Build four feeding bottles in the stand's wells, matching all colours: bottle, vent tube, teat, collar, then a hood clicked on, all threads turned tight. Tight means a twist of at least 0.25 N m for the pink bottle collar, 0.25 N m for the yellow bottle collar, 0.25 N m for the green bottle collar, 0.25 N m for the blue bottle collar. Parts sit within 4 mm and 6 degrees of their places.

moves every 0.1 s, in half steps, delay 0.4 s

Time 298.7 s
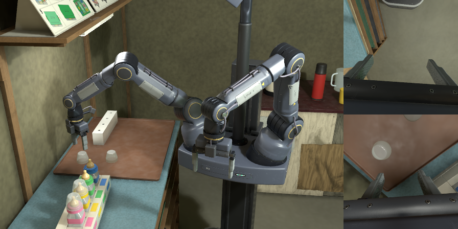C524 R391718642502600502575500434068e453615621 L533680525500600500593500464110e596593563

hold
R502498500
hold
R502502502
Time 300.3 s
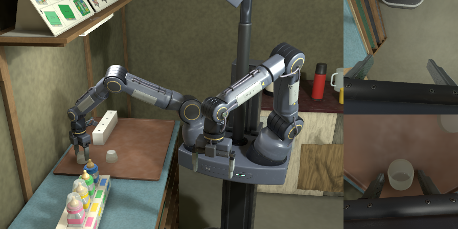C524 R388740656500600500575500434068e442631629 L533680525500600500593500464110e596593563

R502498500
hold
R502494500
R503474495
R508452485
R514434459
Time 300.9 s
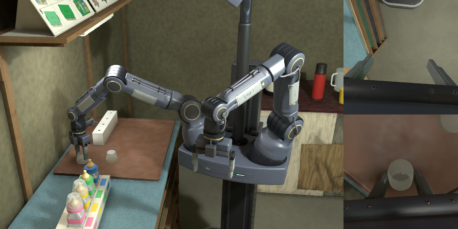C524 R388740656500600500575500434052e442631629 L533680525500600500593500464110e596593563

R522428432e540444459
R528430417e545444453
R529434409
R529436409
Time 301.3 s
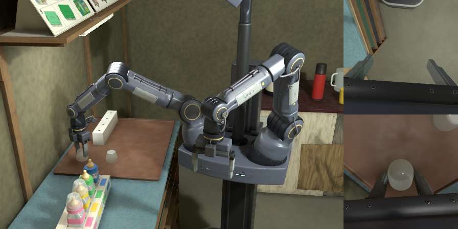C524 R388735654500600500575500434052e444627628 L532680525500600500593500464110e596593563

R529438409
R531438408
R531438408
R529440409
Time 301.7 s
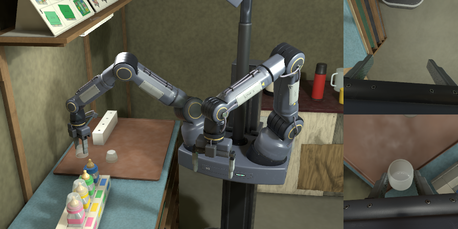C524 R394719635500600500575500434052e453615619 L533680525500600500593500464110e596593563

R528440407
R529442409
R531444408
R532448404e534490473
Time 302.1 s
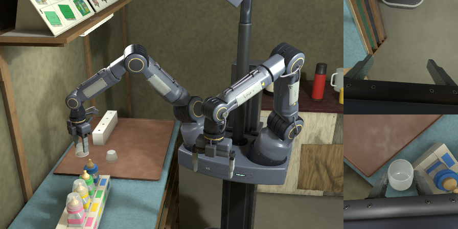C524 R400706615500600500575500434052e464605614 L533680525500600500593500464110e595593563

R532454402
R531468396
R530492404
R524536430
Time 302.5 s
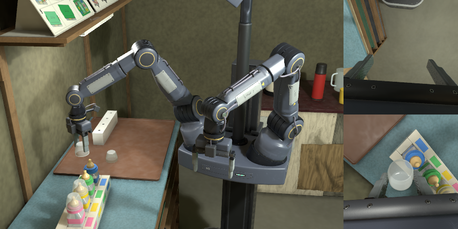C524 R406694595500600500575500434052e473600611 L533680525500600500593500464110e595593563

R514574461
R508580485
R504558497
R502530502
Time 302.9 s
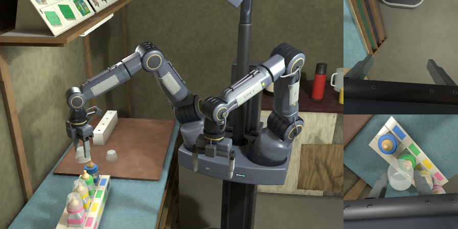C524 R412690574500600500575500434052e478600603 L533680525500600500593500464110e596593563

hold
hold
hold
R503500504
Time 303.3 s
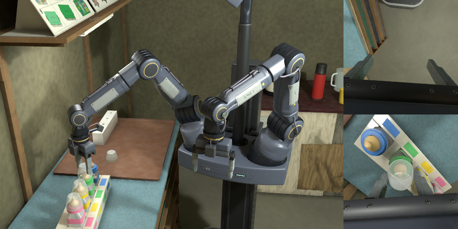C524 R413705570500600500575500434052e475606597 L532680525500600500593500464110e596593563

R503502504
R502504502
R502504502
R502506502
R502506502
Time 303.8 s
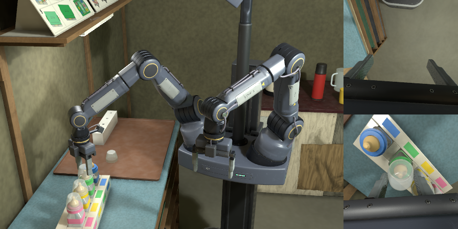C524 R413706570500600500575500434052e475606596 L533680525500600500593500464110e596593563

R502506500
R502508502
R502508502
hold
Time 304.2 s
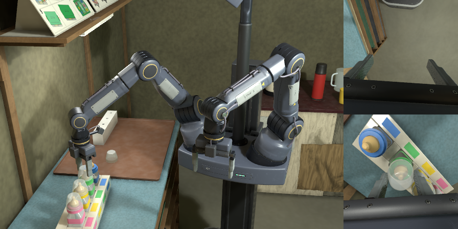C524 R413707571500600500575500434052e474607596 L533680525500600500593500464110e596593563

hold
R502514502
R502522502
R500532502
R498538500502502502500
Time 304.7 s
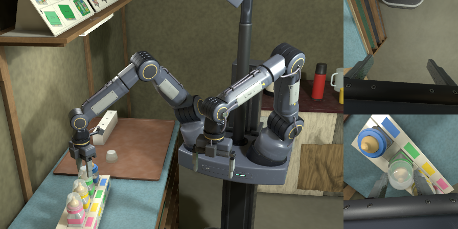C524 R413708571500600500575500434051e474607596 L533680525500600500593500464110e596593563

R503532504
hold
hold
R503520504
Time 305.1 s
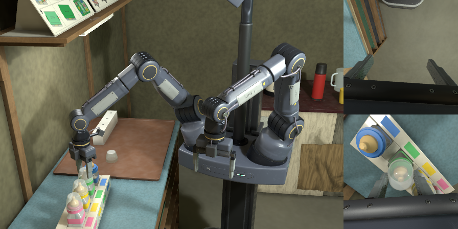C524 R413709570499600499575500434051e473608595 L533680525500600500593500464110e595593563

R503510504
R503500504
R503492504
R503490504
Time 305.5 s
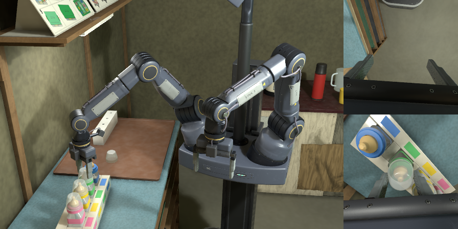C524 R413709570499600500574501433051e473608595 L533680525500600500593500464110e595593563

hold
hold
hold
R504500501
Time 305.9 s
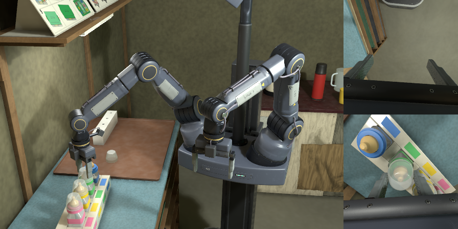C524 R413709570500600500574500433051e474607595 L532680525500600500593500464110e595593563

R504504501500500500517
hold
hold
hold
hold
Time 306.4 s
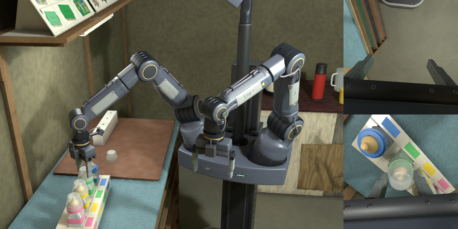C524 R413709571500600500574500433051e474607596 L533680525500600500593500464110e596593563

hold
R502496500
R502476502e510494499
R503454510
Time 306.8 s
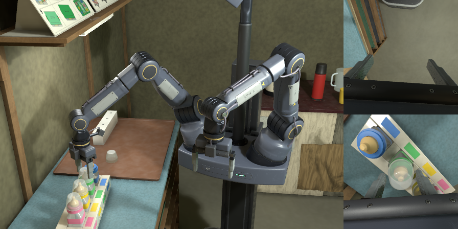C524 R413709571500600500574500433068e474607595 L533680525500600500593500464110e596593563

R508440537
R510442567
R514466593
R516494605
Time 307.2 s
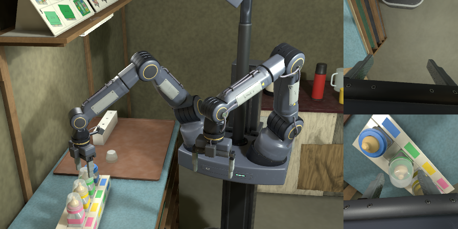C524 R413707571500600500574500433068e475607595 L532680525500600500593500464110e596593563

R514514607
R514524605
R516532603
R516536605
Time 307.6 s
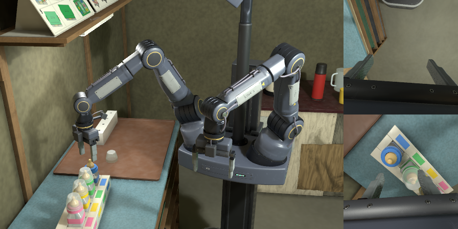C524 R415697586500600500574500433068e479599606 L533680526500600500593500464110e596593563

R516536603
R513538601e483506519
R513538601
R515540601
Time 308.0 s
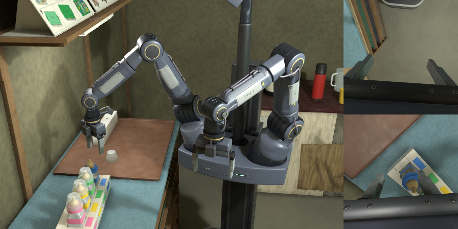C524 R417702606500600500574500433068e478595617 L533680525500600500593500464110e596593563

R515540601
R515542601
R515546597
R513550587
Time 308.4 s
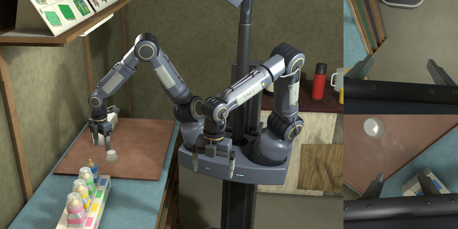C524 R420711628500600500574500433068e475596623 L533680525500600500593500464110e596593563

R509550561
R505542534
R504524514
hold
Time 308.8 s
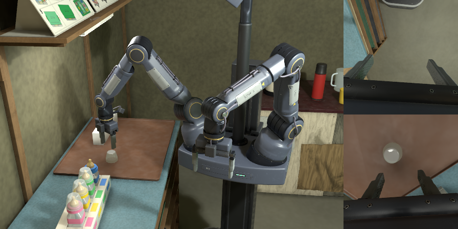C524 R423722651500600500574500433068e467601628 L533680525500600500593500464110e596593563

R502498502
hold
R502502502
R500522500
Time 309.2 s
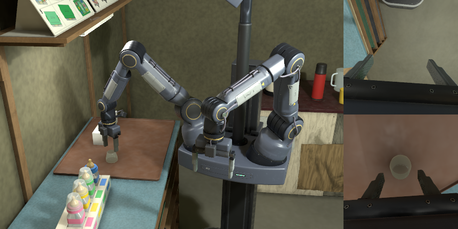C524 R424730658500600500574500433068e460606632 L532680525500600500593500464110e596593563

R500542500
R500548500
R502540500
R502522502
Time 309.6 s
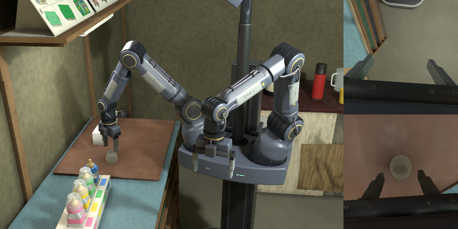C524 R424730658500600500574500433068e460606632 L533680525500600500593500464110e596593563

R502506502
hold
hold
R502498500500500500473
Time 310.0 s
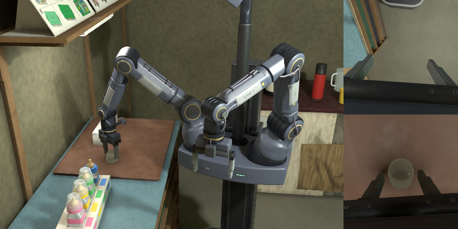C524 R423740658500600500574500433068e454613632 L532680525500600500593500464110e596593563

hold
hold
hold
hold
hold
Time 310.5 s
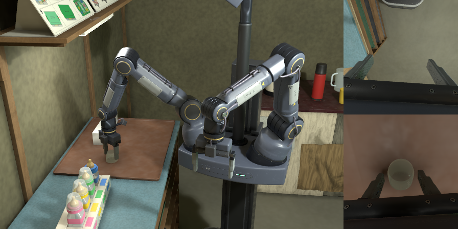C524 R423740657500600500574500433066e453613633 L533680525500600500593500464110e596593563

R502494502
R502476500e511488490
R501456494e524474484
R500434474
R497422454
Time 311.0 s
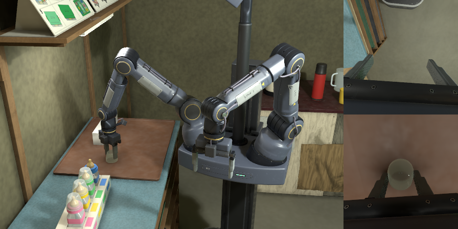C524 R423740658500600500574500433051e453613633 L533680525500600500593500464110e596593563

R493422438
R491430429
R490432421
R489436417
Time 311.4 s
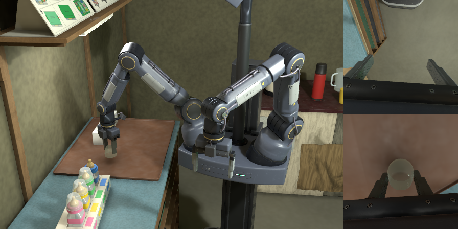C524 R423729654500600500574500433051e459608630 L533680525500600500593500464110e596593563

R489438417
R489440415
R489444413
R489446413e521494477
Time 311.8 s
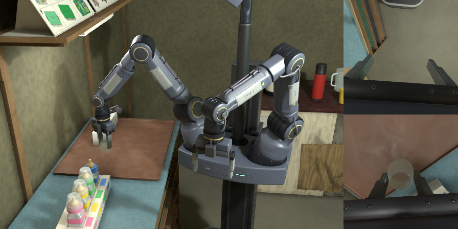C524 R420714638500600500574500433051e471598625 L533680525500600500593500464110e595593563

R491448412
R490452410
R488460407
R488476411
